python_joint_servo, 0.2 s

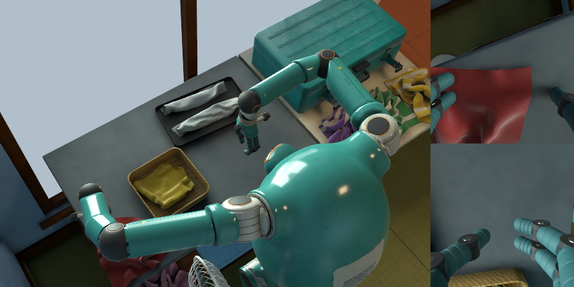R joints 87 33 -71 112 85 -91 -83, 340 0 914, -4 0 -100, -100 1 4, 26, tips 0 -22 145, 12 21 146, -12 21 147. L joints 60 93 -84 90 -81 54 -12, 376 538 796, -1 1 -100, 93 -36 -1, 105, tips 0 62 145, 12 -60 146, -12 -60 146. Torso joints 475. Base. Camera -393 620 2466, 43 -29 -85, -53 -85 2
right.servo_j([1.520, 0.584, -1.241, 1.960, 1.480, -1.592, -1.455])
right.gripper.move(0.026)
right.move_thumb(0.000, -0.022, 0.145)
right.move_index(0.012, 0.021, 0.146)
right.move_middle(-0.012, 0.021, 0.147)
left.servo_j([1.052, 1.622, -1.463, 1.578, -1.422, 0.946, -0.206])
left.gripper.move(0.105)
left.move_thumb(0.000, 0.062, 0.145)
left.move_index(0.012, -0.060, 0.146)
left.move_middle(-0.012, -0.060, 0.146)
torso.move(0.475)
base.move(0.000, 0.000, 0.000)

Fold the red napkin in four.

right.servo_j([1.521, 0.585, -1.241, 1.961, 1.480, -1.592, -1.454])
right.move_thumb(0.000, -0.023, 0.146)
left.servo_j([1.067, 1.644, -1.452, 1.603, -1.426, 0.969, -0.195])
left.gripper.move(0.103)
left.move_thumb(0.000, 0.061, 0.145)
left.move_index(0.012, -0.059, 0.146)
left.move_middle(-0.012, -0.059, 0.147)
